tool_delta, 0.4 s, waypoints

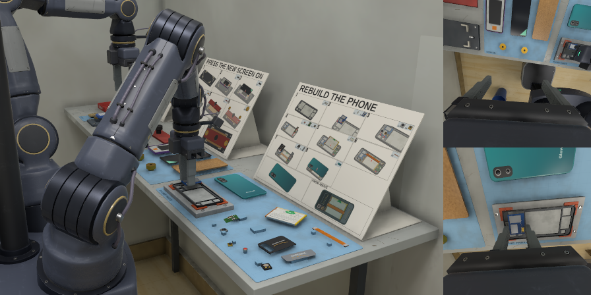R -88 474 1197, 0 100 0, 49 0 -87, 33. L -267 274 1363, 0 100 0, 53 0 -85, 110. Base. Camera 515, 0 31 95, 100 0 0

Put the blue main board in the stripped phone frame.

R501502506500500500495 L500500500500500500500 B500500500
